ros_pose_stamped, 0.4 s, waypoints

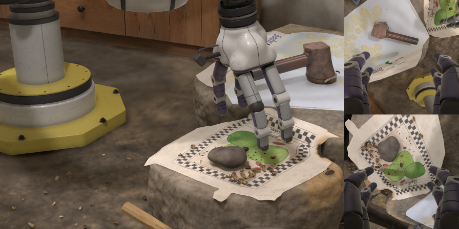R 963 -56 282, 7 14 -99, -90 44 0, 181, tips 29 -104 235, 29 103 235, -29 104 235, -29 -103 235. L 751 273 499, 0 0 -100, -15 -99 0, 202, tips 29 117 235, 29 -117 235, -29 -117 235, -29 117 235. Camera 1685 -1052 813, -65 66 -39, 72 69 -3
right_pose: {position: {x: 0.9630, y: -0.0564, z: 0.2821}, orientation: {x: -0.528, y: 0.845, z: 0.043, w: 0.066}}
right_gripper: {position: 0.1813}
right_thumb: {thumb_x: 0.0295, thumb_y: -0.1036, thumb_z: 0.2348}
right_index: {index_x: 0.0295, index_y: 0.1032, index_z: 0.2347}
right_middle: {middle_x: -0.0295, middle_y: 0.1043, middle_z: 0.2348}
right_ring: {ring_x: -0.0295, ring_y: -0.1031, ring_z: 0.2347}
left_pose: {position: {x: 0.7506, y: 0.2734, z: 0.4986}, orientation: {x: 0.997, y: -0.073, z: 0.000, w: 0.000}}
left_gripper: {position: 0.2017}
left_thumb: {thumb_x: 0.0295, thumb_y: 0.1168, thumb_z: 0.2346}
left_index: {index_x: 0.0295, index_y: -0.1166, index_z: 0.2346}
left_middle: {middle_x: -0.0295, middle_y: -0.1166, middle_z: 0.2346}
left_ring: {ring_x: -0.0295, ring_y: 0.1168, ring_z: 0.2345}

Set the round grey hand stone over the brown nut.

right_pose: {position: {x: 0.9658, y: -0.0947, z: 0.2787}, orientation: {x: -0.421, y: 0.904, z: 0.034, w: 0.059}}
right_gripper: {position: 0.1553}
right_thumb: {thumb_x: 0.0295, thumb_y: -0.0931, thumb_z: 0.2349}
right_index: {index_x: 0.0295, index_y: 0.0845, index_z: 0.2348}
right_middle: {middle_x: -0.0295, middle_y: 0.0856, middle_z: 0.2348}
right_ring: {ring_x: -0.0295, ring_y: -0.0838, ring_z: 0.2347}
left_pose: {position: {x: 0.7506, y: 0.2732, z: 0.4989}, orientation: {x: 0.997, y: -0.073, z: 0.000, w: 0.000}}
